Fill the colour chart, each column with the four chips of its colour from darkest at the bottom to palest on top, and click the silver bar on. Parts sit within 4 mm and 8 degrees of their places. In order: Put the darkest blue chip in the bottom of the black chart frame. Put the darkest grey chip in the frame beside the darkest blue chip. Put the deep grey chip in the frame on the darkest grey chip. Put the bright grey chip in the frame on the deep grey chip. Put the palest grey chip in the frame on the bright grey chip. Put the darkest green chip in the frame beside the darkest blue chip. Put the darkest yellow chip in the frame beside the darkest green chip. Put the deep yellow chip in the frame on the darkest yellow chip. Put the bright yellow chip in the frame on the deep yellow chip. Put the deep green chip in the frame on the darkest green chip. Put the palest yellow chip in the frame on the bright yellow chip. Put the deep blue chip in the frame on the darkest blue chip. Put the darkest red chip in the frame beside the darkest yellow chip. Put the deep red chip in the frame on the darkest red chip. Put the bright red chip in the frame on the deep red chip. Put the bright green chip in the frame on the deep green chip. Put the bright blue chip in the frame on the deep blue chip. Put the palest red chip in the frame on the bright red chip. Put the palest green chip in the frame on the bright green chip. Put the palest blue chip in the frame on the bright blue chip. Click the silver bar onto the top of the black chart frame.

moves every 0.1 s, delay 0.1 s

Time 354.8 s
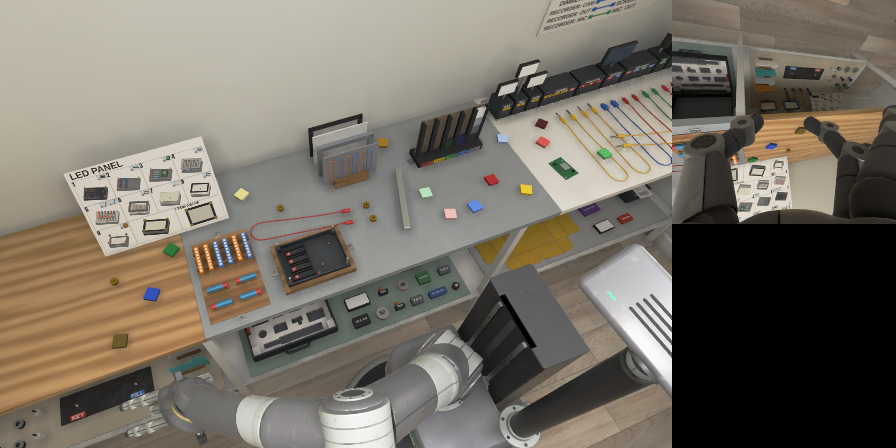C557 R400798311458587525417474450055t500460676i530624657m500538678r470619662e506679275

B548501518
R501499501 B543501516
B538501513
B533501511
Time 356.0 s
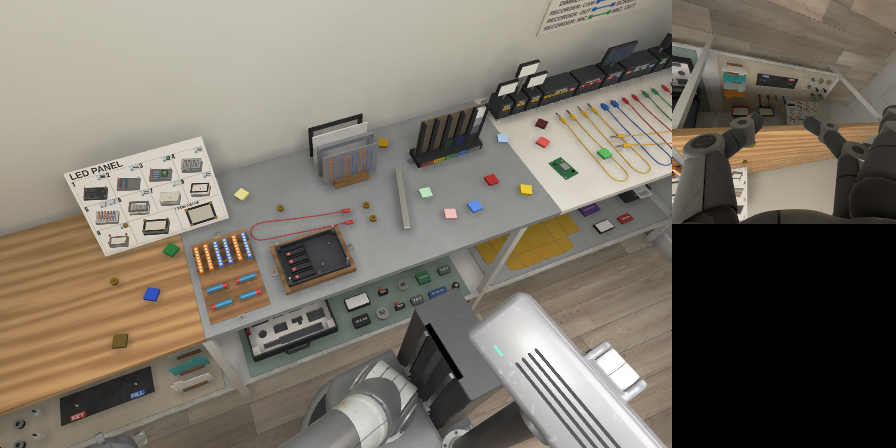C557 R369798281456587521422474442055t500460676i530624657m500538678r470619662e478679255

hold
hold
hold
R499491502499501499500
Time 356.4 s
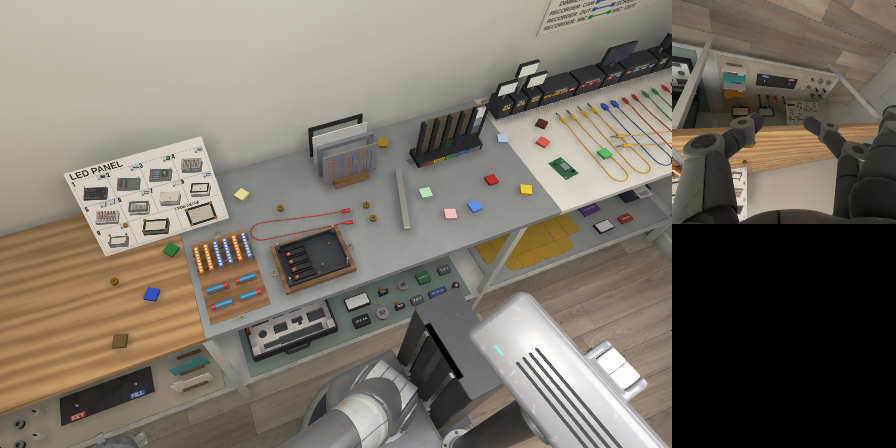C557 R369798281456587521422474442055t500460676i530624657m500538678r470619662e478679255

R497482506499502499500
R492482519497505497500
R487488531495508495500
R481498541494510494500
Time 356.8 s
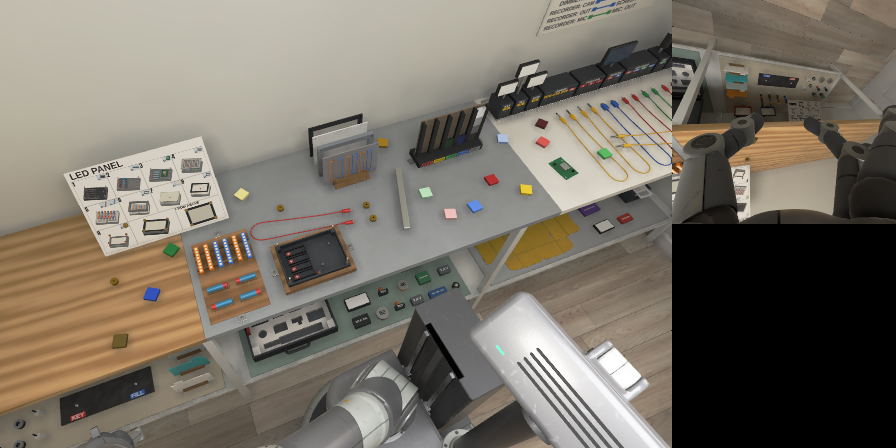C557 R367792284459589520420475446055t500460676i530624657m500538678r470619662e478677258

R480505545494511493500
R480510545493511493500
R479511545493511494500
R480513546493511494500e464526527
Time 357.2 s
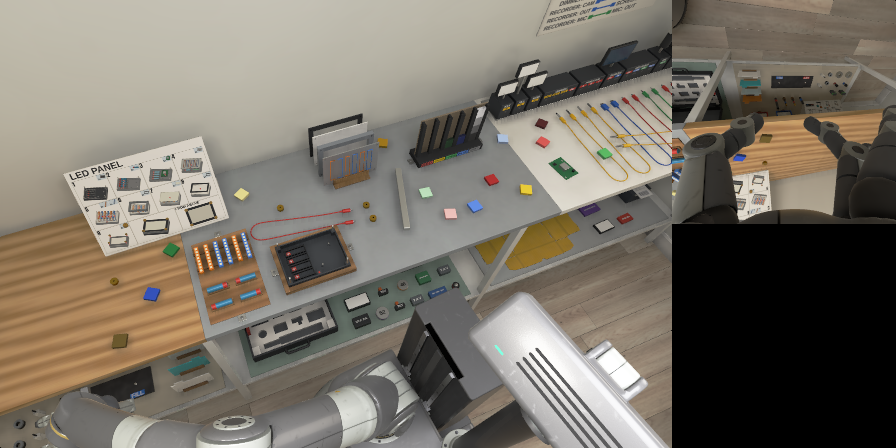C557 R359794303471594518410480462055t500460676i530624657m500538678r470619662e463682269

R480514545493511494500
R480515545494511494500
R480516545494511494500
R481518544493511495500
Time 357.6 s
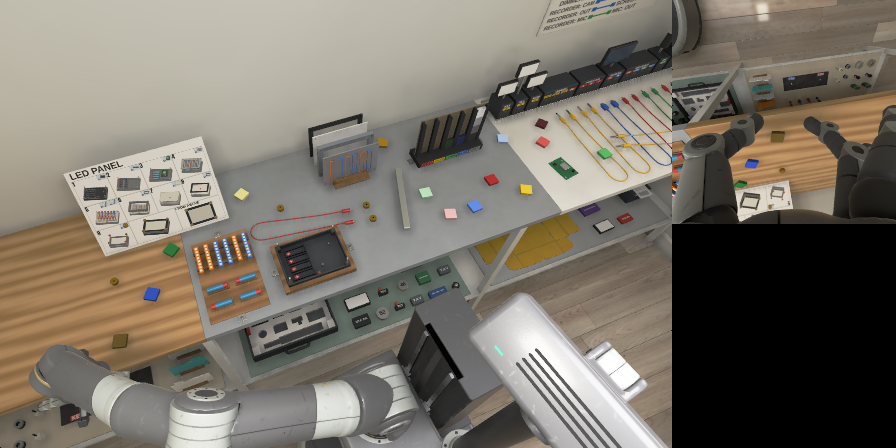C557 R350800323484598512403487480055t500460676i530624657m500538678r470619662e447695282

R481520542493511495500
R483521537494510495500
R486521530495508496500
R491519520496506497500
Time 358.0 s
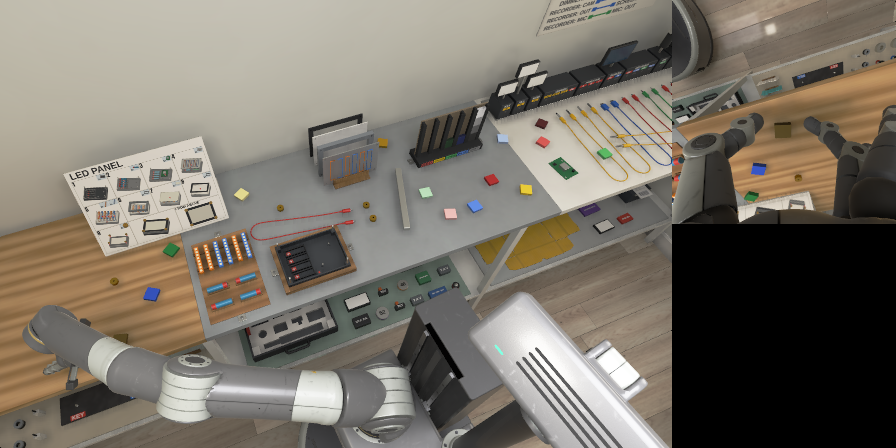C557 R342809341495600505400495498055t500460676i530624657m500538678r470619662e434716301

R495517512497504499500
R497512506498502500500
R499506502499501500500
hold
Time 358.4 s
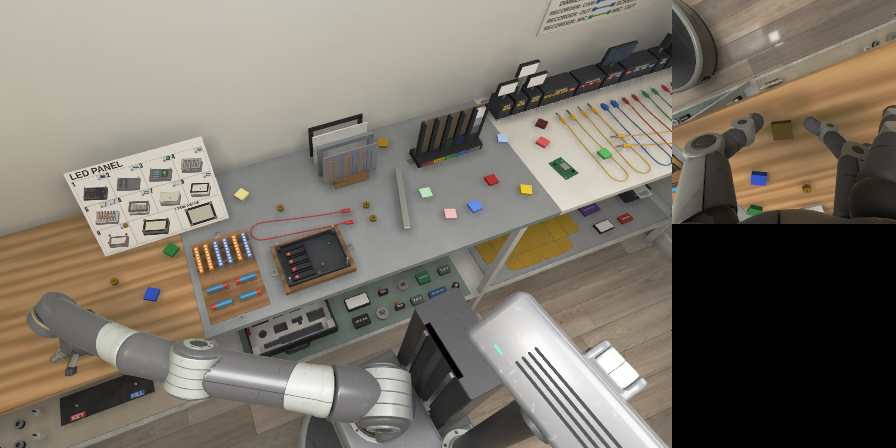C557 R339816347499600500400499505055t500460676i530624657m500538678r470619662e431729312

hold
hold
hold
hold
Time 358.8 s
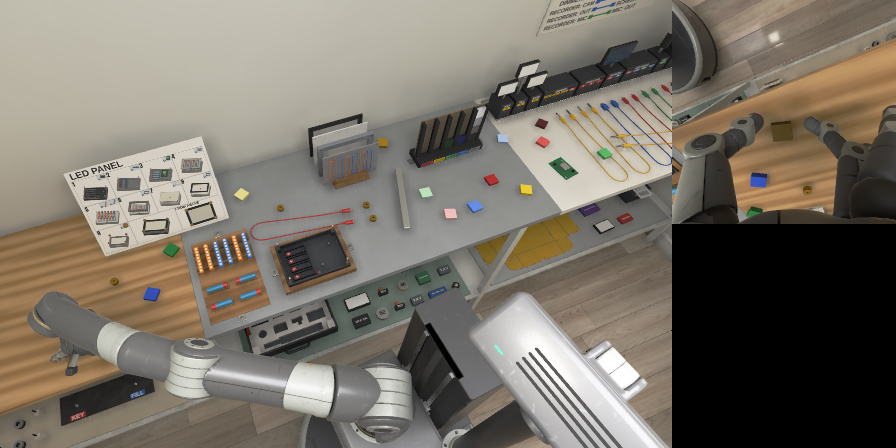C557 R339817347499600500400499505055t500460676i530624657m500538678r470619662e431729313

R500500507
R500501514
R501502520
R501504521
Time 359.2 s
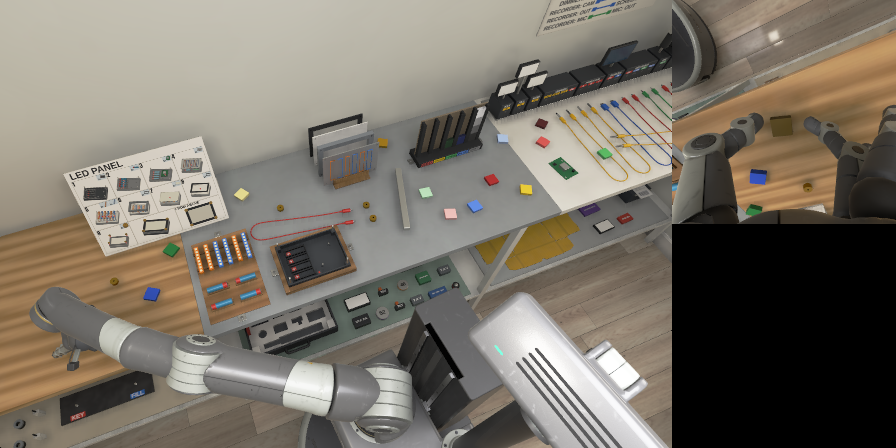C557 R339817351499600500400499505055t500460676i530624657m500538678r470619662e431731315

R501507521
R501511520
R501516515
R500519510501500500500t500504500m500496500
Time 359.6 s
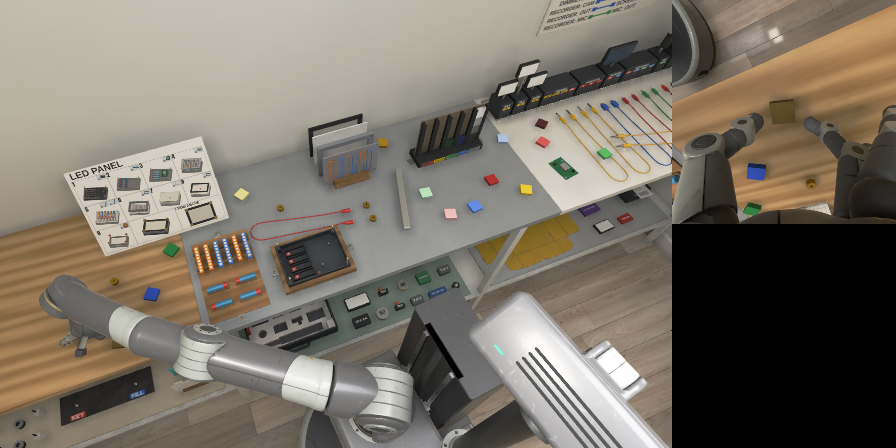C557 R340821360499600500400499506055t500460676i530624657m500538678r470619662e431737323

R499517505t500505500
R500513502m500495500
R500509500t500505500m500496500
R500506499t500505500m500496500
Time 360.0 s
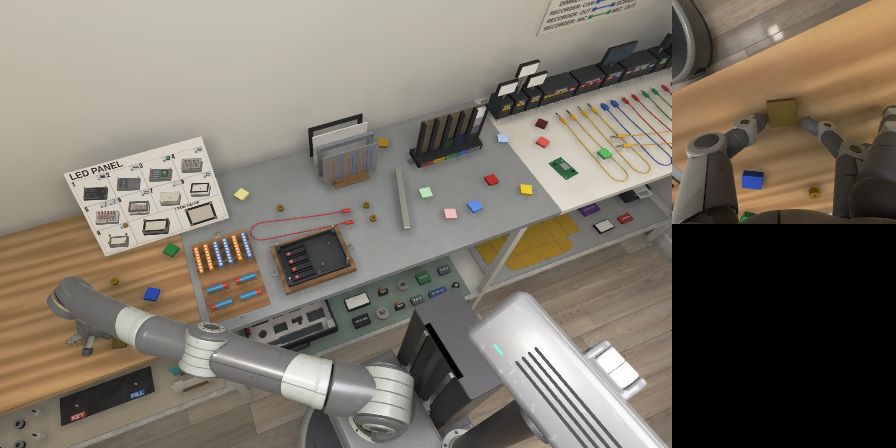C557 R340827362499600501400499505047t500464676i530624657m500534678r470619662e431744326

Rt500505500m500496500
R499503500t500505500m500496500
Rt500505500m500496500
Rt500505500m500496500
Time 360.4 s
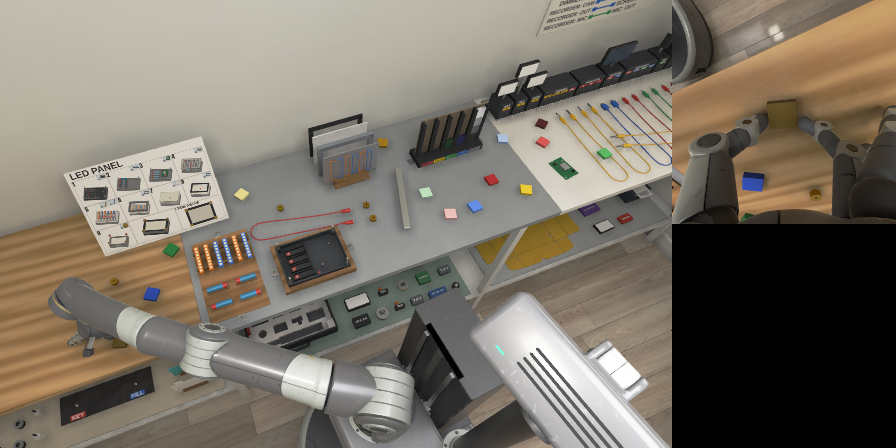C557 R340828362500600501400500505040t500466676i530624657m500529678r470619662e431745326

Rt500505500m500496500
Rt500502499m500498499r500505495
Rt500505498i500494505m500494498r500502498
Ri500493506r500498501
R498501500t500506499i500493506m500494499r500496503
R498492500501499502500i500492506r500497503
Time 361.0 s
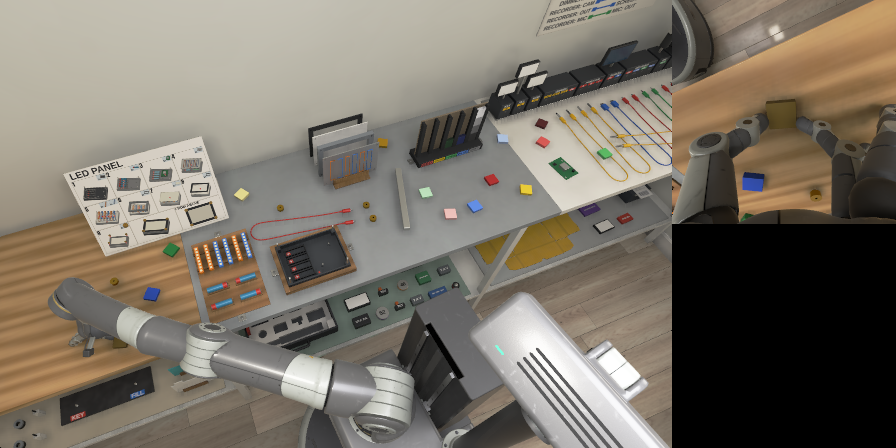C557 R340828362500600501400500505037t500467676i530620661m500527677r470616664e431745326

R499481500503497504500i500492506r500499501
R500472498505494506500i500492506m500493498
R501469497507493507500t500505499i500492505m500492498r500499500e504449467
R502467496508492508500e508449465
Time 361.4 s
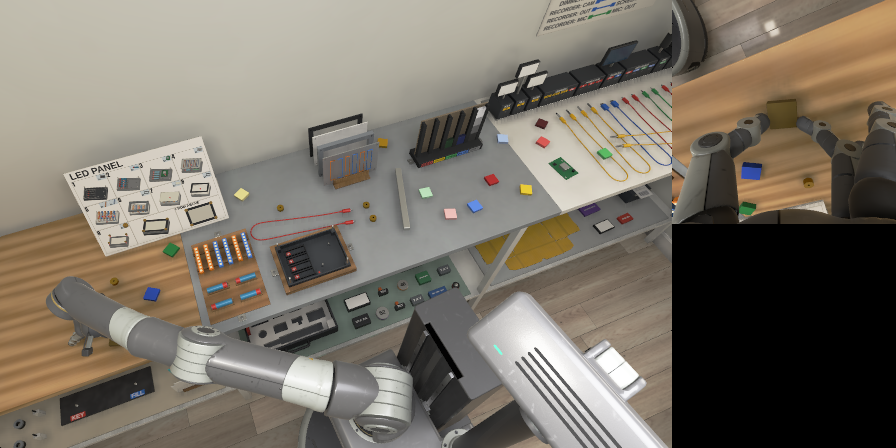C557 R340821362494600504400494500036t500468676i530612668m500528678r470612667e431731319

R502463494510490509500e513447465
R503459492511489510500i500496502r500495503e519447467
R504460490511488510500i500495502r500493505e522451470
R505463486510488509500
